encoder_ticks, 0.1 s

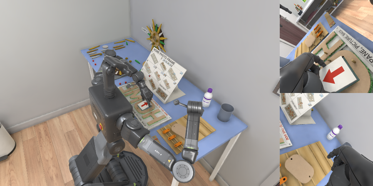R joints 74 75 -40 121 93 -83 15, 399 -293 207, 0 1 -100, 87 50 0, 61, tips 15 -5 124, 15 99 125, 6 43 74, -10 41 66, -22 39 59. L joints 103 57 -107 132 93 -41 -20, 331 97 48, 13 -2 -99, -1 100 -2, 47, tips 16 -5 125, 15 -89 125, 6 -45 62, -10 -43 56, -22 -42 51. Torso joints 276. Base. Camera -253 -777 1068, 39 65 -66, 86 -51 0
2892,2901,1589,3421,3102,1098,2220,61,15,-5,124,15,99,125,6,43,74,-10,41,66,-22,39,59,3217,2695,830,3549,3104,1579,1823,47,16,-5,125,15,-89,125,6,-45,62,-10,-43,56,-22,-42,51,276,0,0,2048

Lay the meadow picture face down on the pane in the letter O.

2892,2901,1589,3421,3102,1098,2220,61,15,-5,124,15,99,125,6,44,74,-10,41,66,-21,39,59,3206,2697,824,3555,3082,1588,1832,32,17,-18,124,16,-77,125,6,-45,62,-10,-42,56,-22,-41,51,276,0,0,2048
